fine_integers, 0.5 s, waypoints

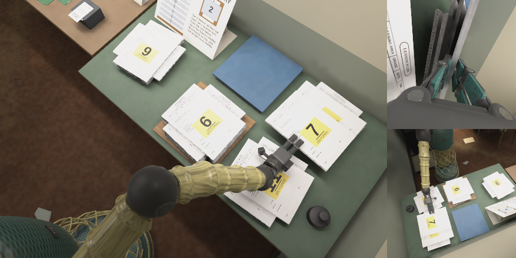R 1035 -426 107, 95 -6 -31, 30 -2 95, 14. Base. Camera 568 -405 1160, 22 28 -93, 67 -74 -7
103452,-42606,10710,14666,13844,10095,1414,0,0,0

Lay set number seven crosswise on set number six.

102547,-42563,15207,13403,12634,11020,0,-7,1,-1
